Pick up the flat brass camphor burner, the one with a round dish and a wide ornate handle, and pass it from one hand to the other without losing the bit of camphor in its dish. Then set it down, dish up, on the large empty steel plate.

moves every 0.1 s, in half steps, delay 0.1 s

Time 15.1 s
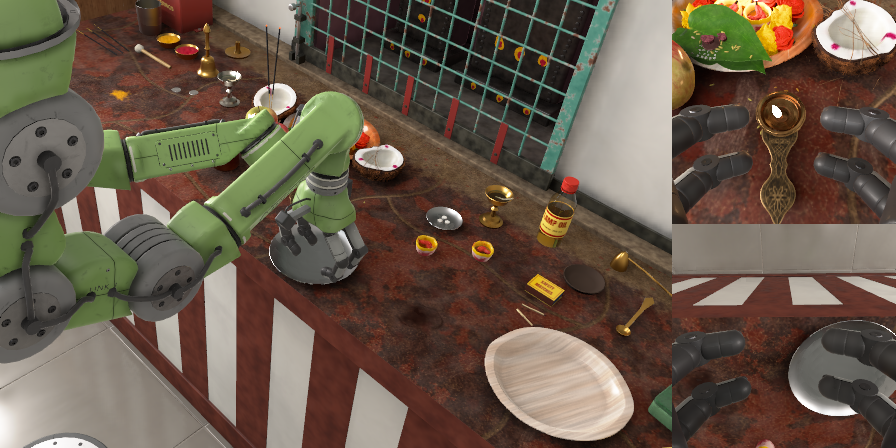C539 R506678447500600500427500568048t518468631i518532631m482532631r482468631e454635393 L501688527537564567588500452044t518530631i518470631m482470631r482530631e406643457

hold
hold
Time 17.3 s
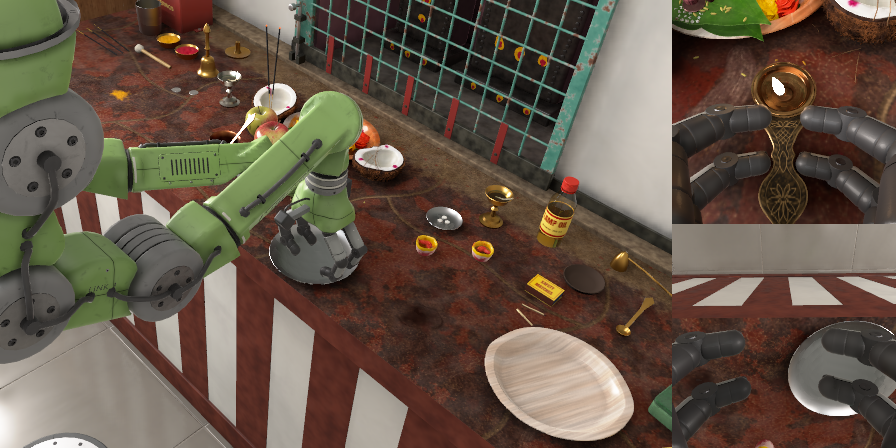C539 R505678447500600500427500568048t518468631i518532631m482532631r482468631e454635392 L500701528537564567587500451016t518517631i518485631m482483631r482517631e407644457

L498500499t500497498i500505497m500506496r500494496
Lt500495497i500509495m500511494r500489494
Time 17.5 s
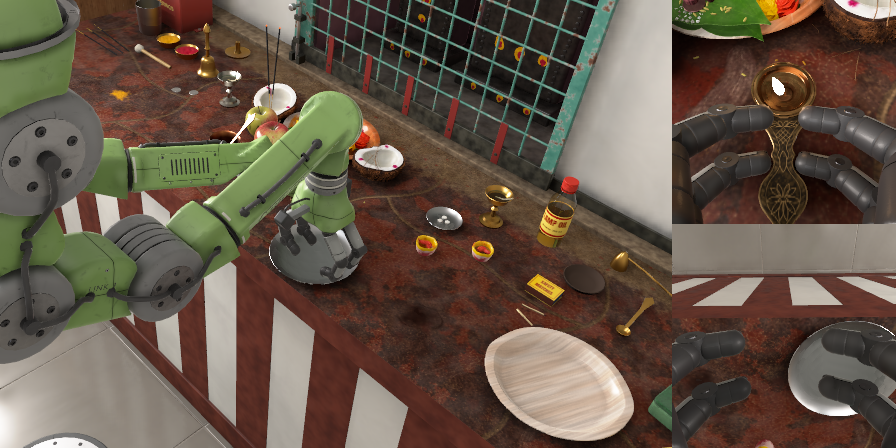C539 R505678447500600500427500568048t518468631i518532631m482532631r482468631e454635392 L500701527537564567587500451015t518517630i518485630m482483631r482516631e407644457

Lt500493496i500510494m500513493r500488493
Lt500496497i500507496m500512494
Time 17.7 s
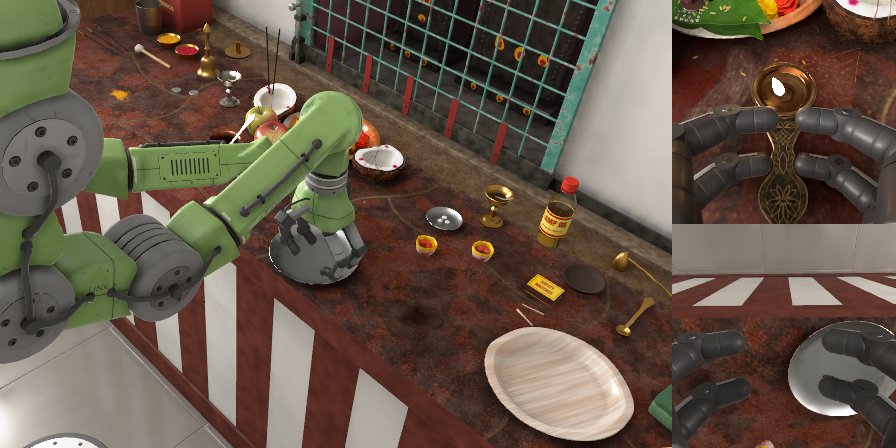C539 R505678447500600500427500568048t518468631i518532631m482532631r482468631e454635392 L500701527537564567587500451007t518513629i518491627m482484630r482515630e407644457

Lt500499499i500503499m500511495r500489495
Lt500504504i500492506m500501501r500499501
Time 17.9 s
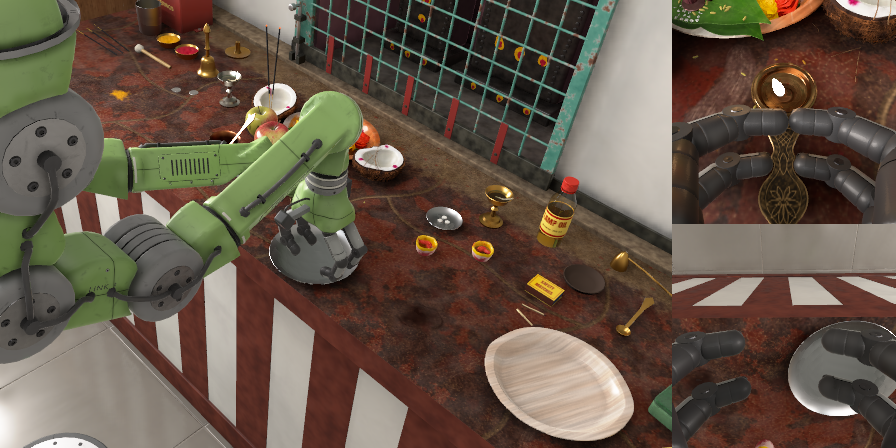C539 R505678447500600500427500568048t518468631i518532631m482532631r482468631e454635392 L500701527537564567587500451000t518510626i518495625m482485630r482515630e407644457

Li500491506m500502501r500498501
Lr500498501
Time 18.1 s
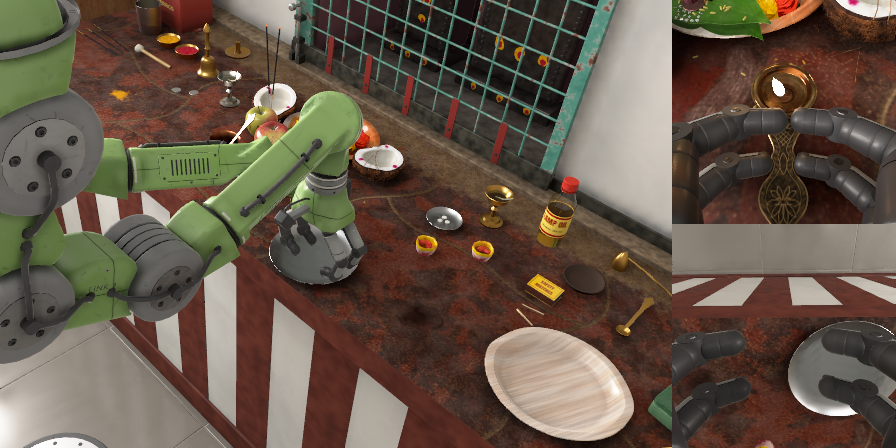C539 R505678447500600500427500568048t518468631i518532631m482532631r482468631e454635392 L500701527537564567587500451004t518512629i518492628m482484631r482516631e407644457

Lr500497500
L497498498500502500500m500504499r500496499
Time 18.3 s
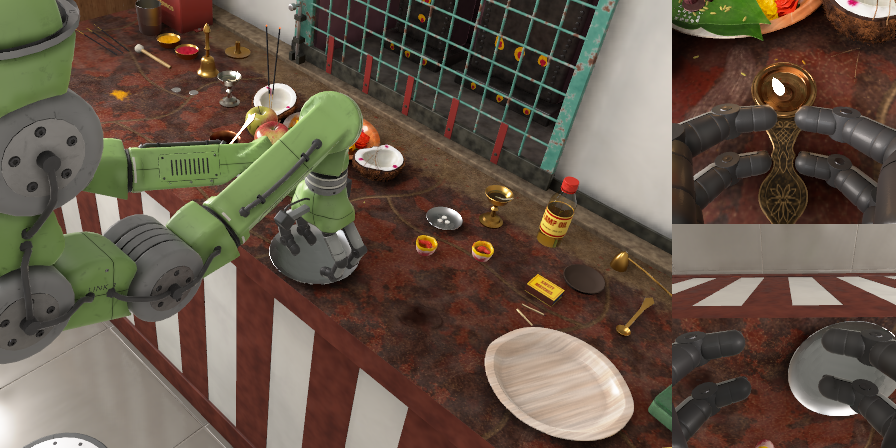C539 R505678447500600500427500568048t518468631i518532631m482532631r482468631e454635392 L500701527537564567587500451011t518514630i518487630m482484632r482516632e407644457

L491494495500504500500
L486494489500508500500
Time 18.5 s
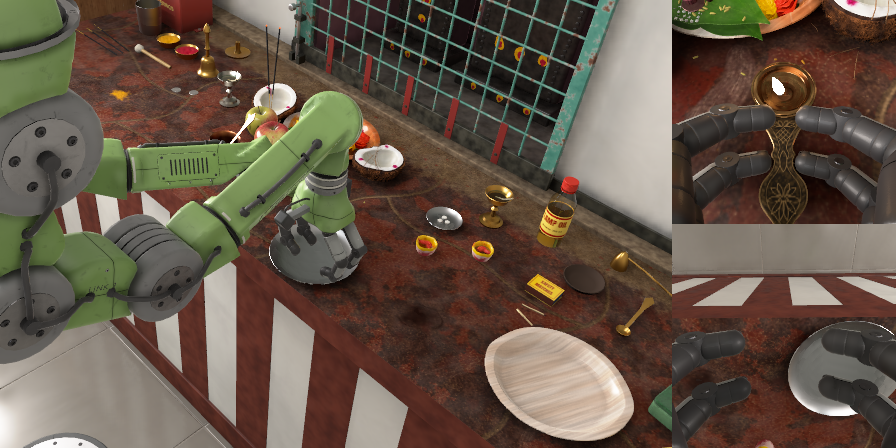C539 R505678447500600500427500568048t518468631i518532631m482532631r482468631e454635392 L500701527538564566587500450012t518514631i518486630m482484632r482516632e406644457

L483496482500512500500m500505498r500495498
L478498478501516498500
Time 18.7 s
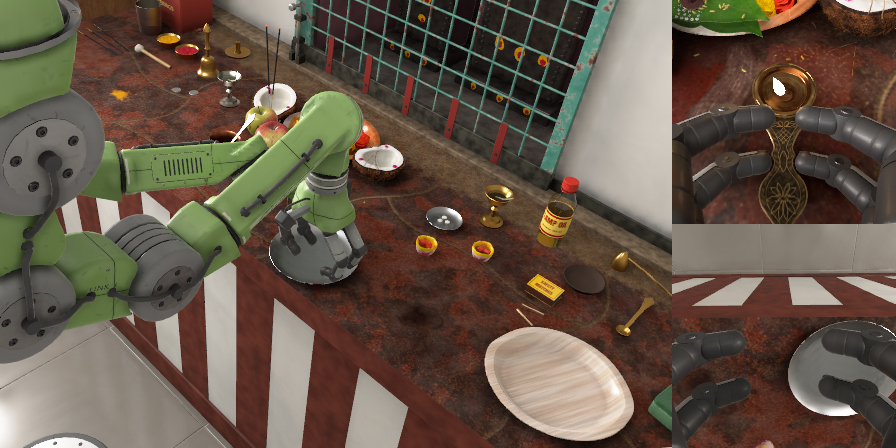C539 R505678447500600500427500568048t518468631i518532631m482532631r482468631e454635393 L499700526540565565585500447012t518514631i518486630m482484632r482516632e404646456

L475498476501520498500m500506497r500494497
L472498473500522500500
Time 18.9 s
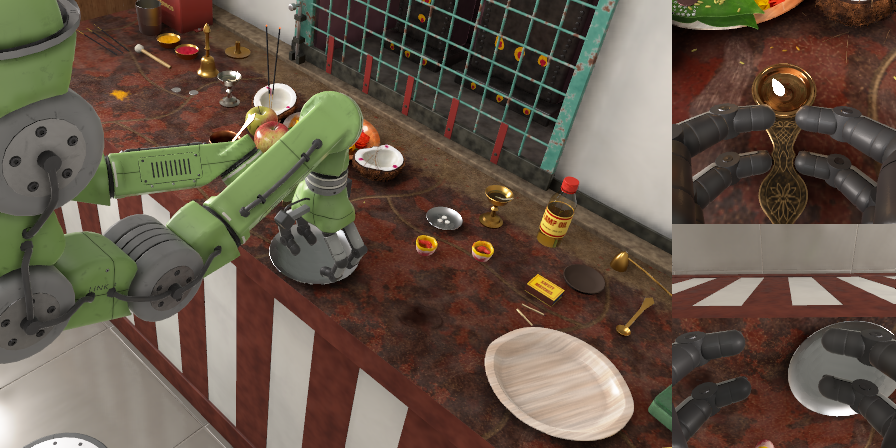C539 R505678447500600500427500568048t518468631i518532631m482532631r482468631e454635392 L496700523545564562582500442012t518514631i518486630m482484632r482516632e399648455

L472498473500522500500
L473500472500522500500m500507497r500493497
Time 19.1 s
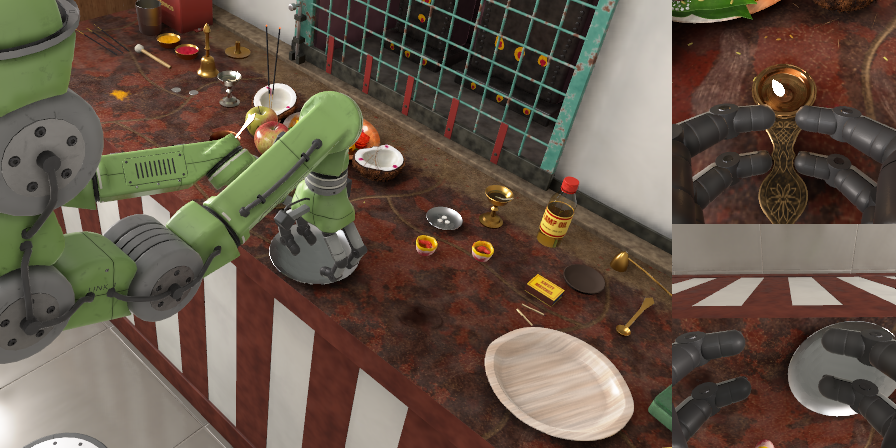C539 R505678447500600500427500568048t518468631i518532631m482532631r482468631e454635392 L494700520549564558576500436012t518514631i518486630m482484632r482516632e394650453

L472500469500522500500
L467498466501518498500
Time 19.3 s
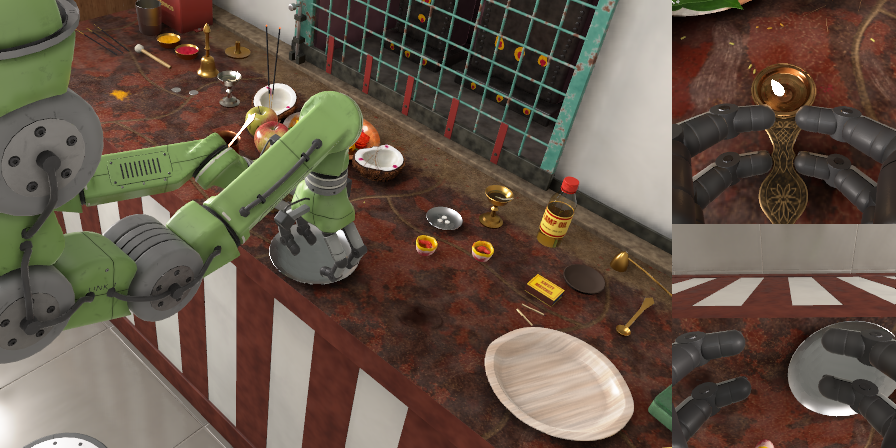C539 R505678447500600500427500568048t518468631i518532631m482532631r482468631e454635393 L491700517554565554571500429012t518514631i518486630m482484631r482516632e389651451

L460498462501512498500r500493496e448518478
L456498457500504500500m500508496r500492496e450516474
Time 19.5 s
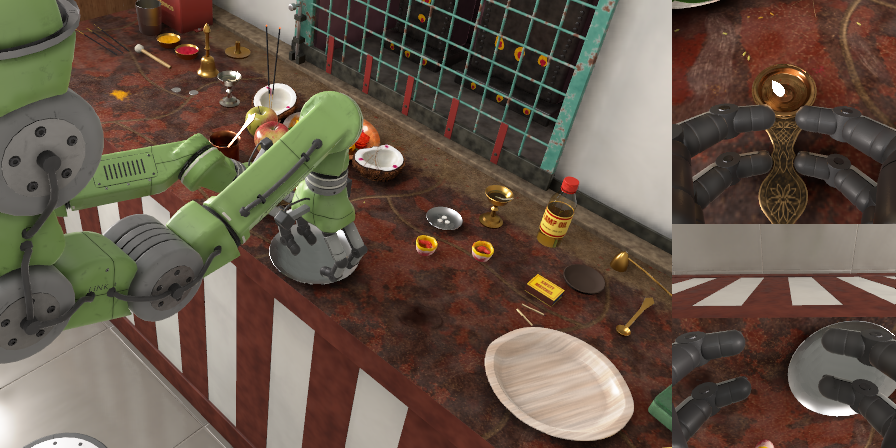C539 R505678447500600500427500568048t518468631i518532631m482532631r482468631e454635393 L487700513557564551567500425012t518514631i518486630m482484631r482516632e383653449

L455500454500498500500
L457500455500496500500r500492496
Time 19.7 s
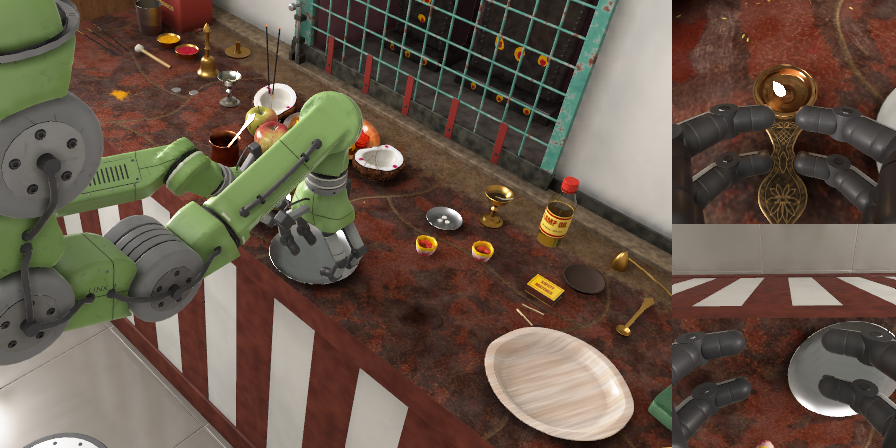C539 R505678447500600500427500568048t518468631i518532631m482532631r482468631e454635393 L483700508558564550566500425012t518514631i518486630m482484631r482516631e377655446

L456500457
L456498457500498500500m500509496r500491496
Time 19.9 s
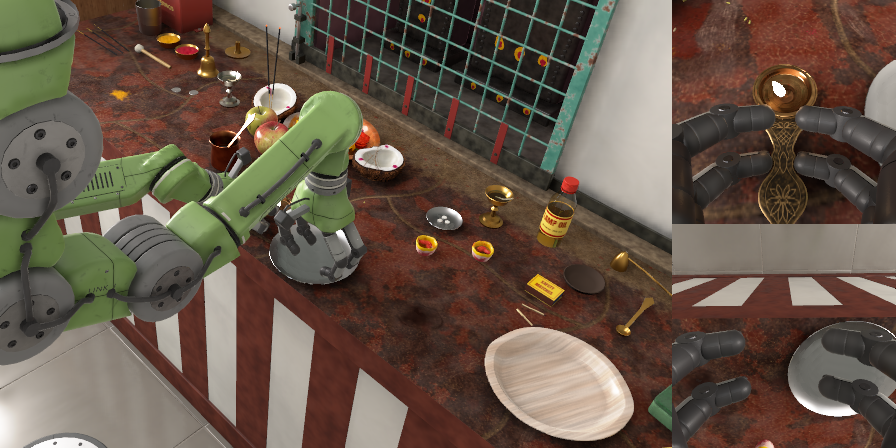C539 R505678447500600500427500568048t518468631i518532631m482532631r482468631e454635393 L478700503557564551567500426012t518514631i518486630m482484631r482516631e372655443

L457500455
L460500457m500509495
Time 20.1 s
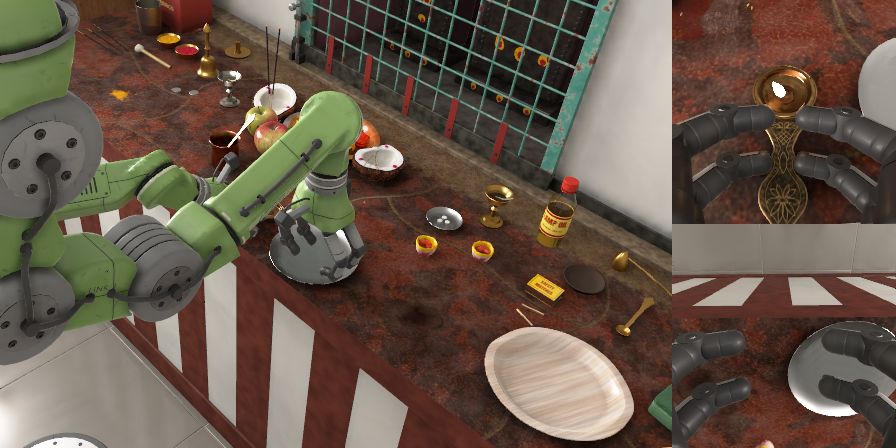C539 R505678447500600500427500568048t518468631i518532631m482532631r482468631e454635393 L473700498557564552567500426012t518514631i518486630m482484631r482515631e367655441

L463500464r500491495
L470500472m500510495
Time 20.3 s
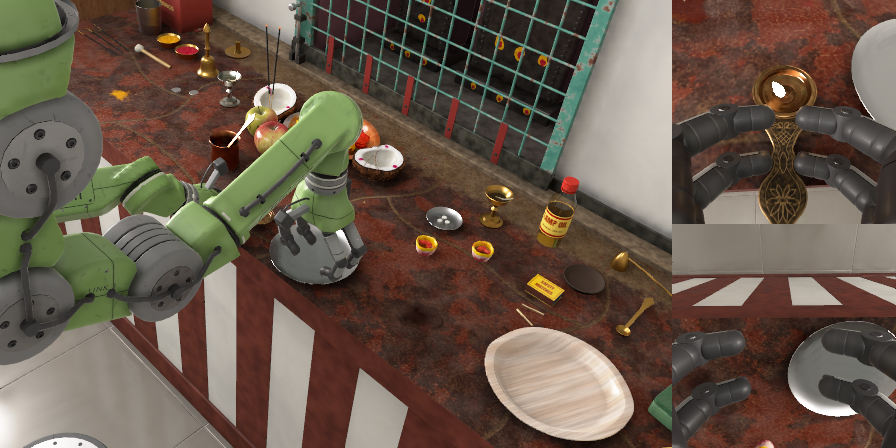C539 R505678447500600500427500568048t518468631i518532631m482532631r482468631e454635393 L469700494557564552567500426012t518514631i518486630m482485631r482515631e361655439

L479500480r500490495
L488502488
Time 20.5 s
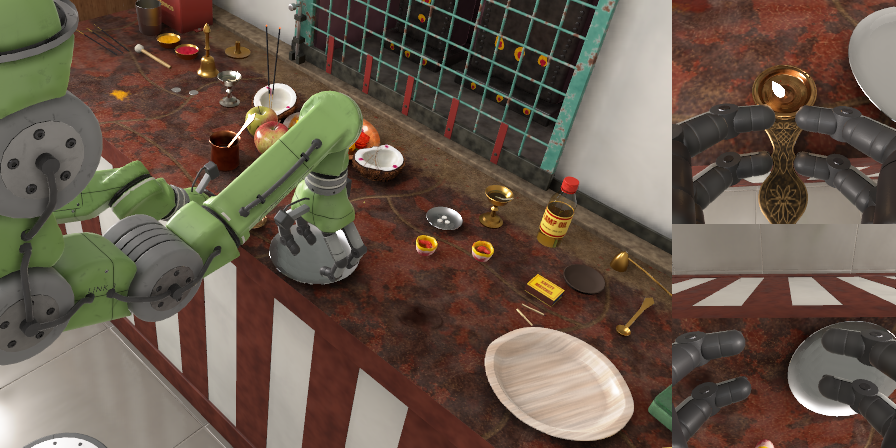C539 R505678447500600500427500568048t518468631i518532631m482532631r482468631e454635393 L466700491557564552567500426012t518514631i518486630m482485631r482515631e357655438

L496506495m500510495
L499510497r500490495
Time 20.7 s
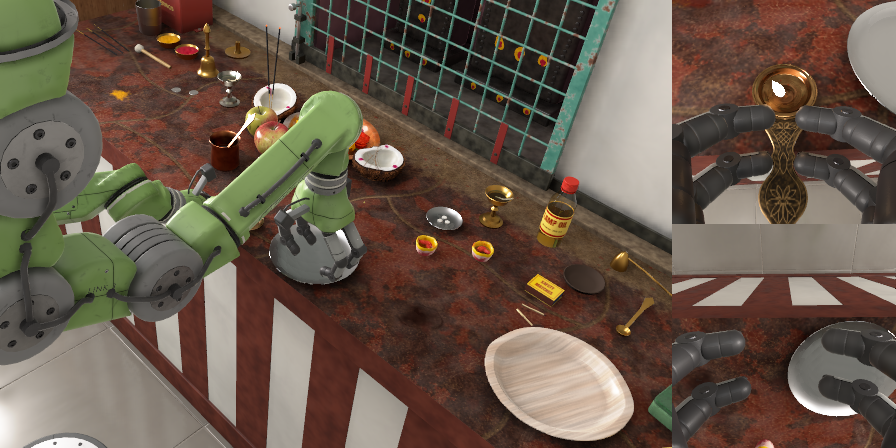C539 R505678447500600500427500568048t518468631i518532631m482532631r482468631e454635393 L466701490557564552567500426012t518514631i518486630m482485631r482515631e356655438

L499510497
L498508499m500511495
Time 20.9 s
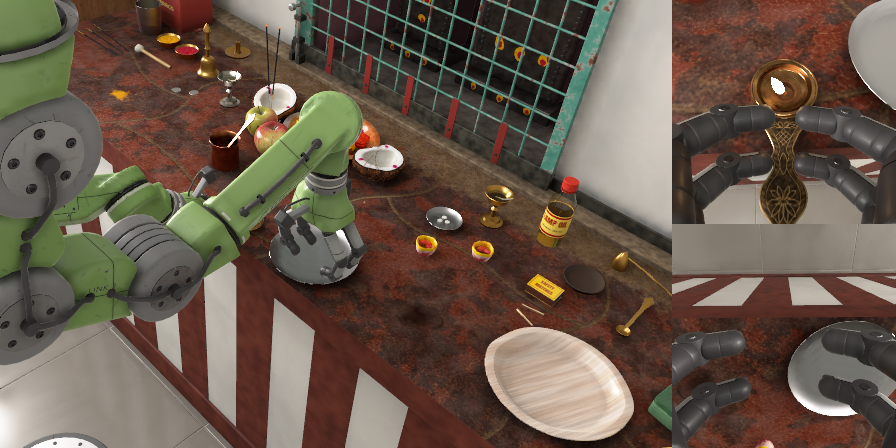C539 R505678447500600500427500568048t518468631i518532631m482532631r482468631e454635393 L466702490557564552567500426012t518514631i518486630m482485631r482515631e356655438

L498506499r500489495
L498504499t500506500i500494500m500504496r500496496
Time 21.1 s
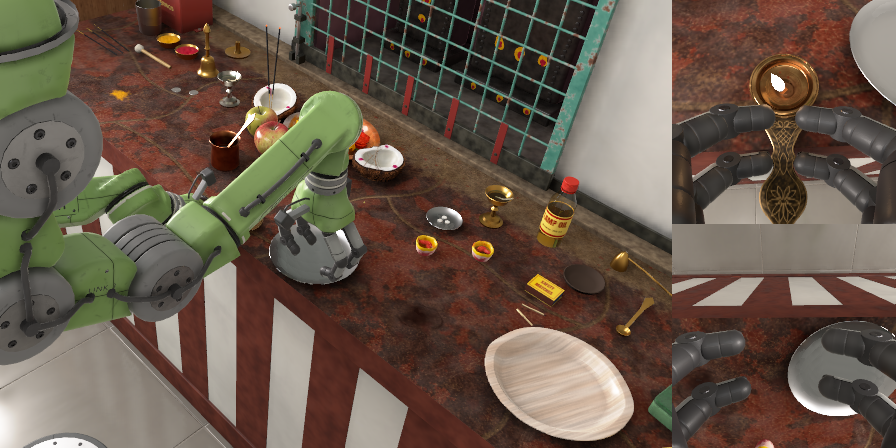C539 R505678447500600500427500568048t518468631i518532631m482532631r482468631e454635393 L466703490557564552567500426012t518514631i518486630m482485631r482515631e356655438

Lt500511500i500488500m500497496r500503496
Lt500514500i500485500m500491496r500509496
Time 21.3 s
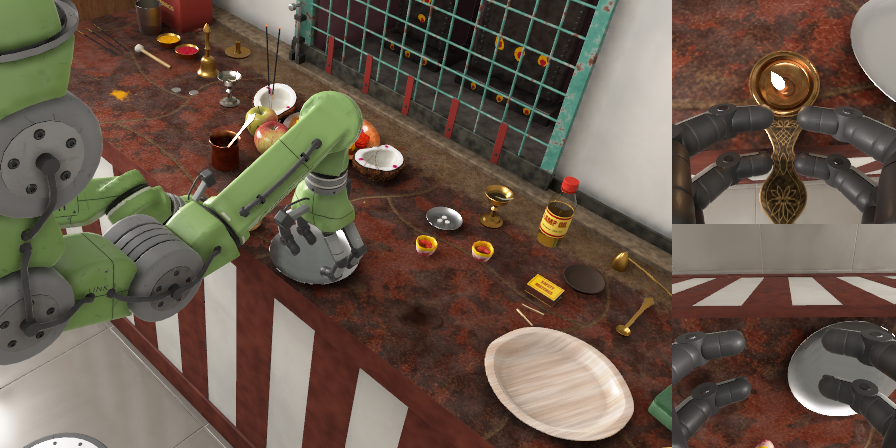C539 R505678447500600500427500568048t518468631i518532631m482532631r482468631e454635393 L466703490557564552567500426017t518517631i518484630m482484630r482516630e356655438

Lm500489498r500511498
Lm500489501r500511501
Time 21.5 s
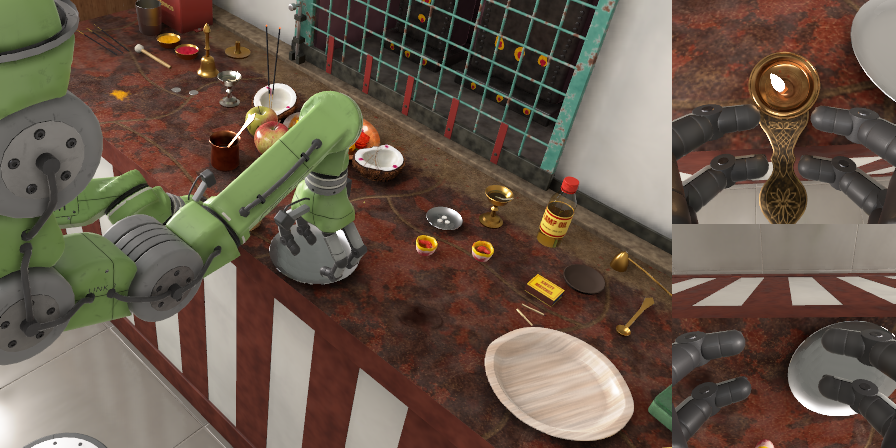C539 R505678447500600500427500568048t518468631i518532631m482532631r482468631e454635393 L466703490557564552567500426036t518526631i518475631m482480627r482520627e356655438

Lt500502500m500492503r500508503
hold
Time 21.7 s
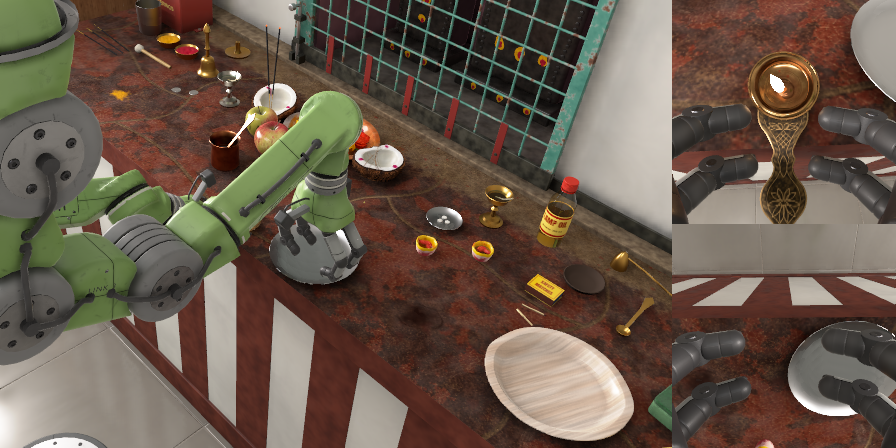C539 R505678447500600500427500568048t518468631i518532631m482532631r482468631e454635393 L466703490557564552567500426042t518529631i518471631m482473628r482527628e356655438

Lm500498502r500502502
hold
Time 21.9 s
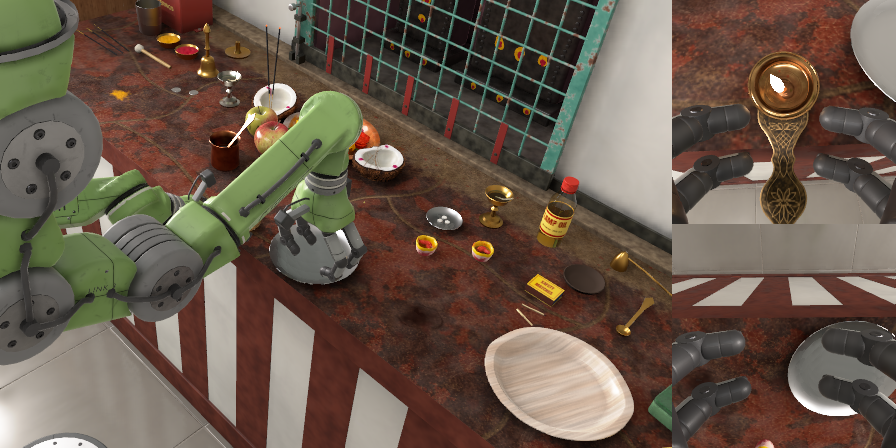C539 R505678447500600500427500568048t518468631i518532631m482532631r482468631e454635393 L466703490557564552567500426043t518530631i518471631m482471630r482529630e356655438

hold
hold
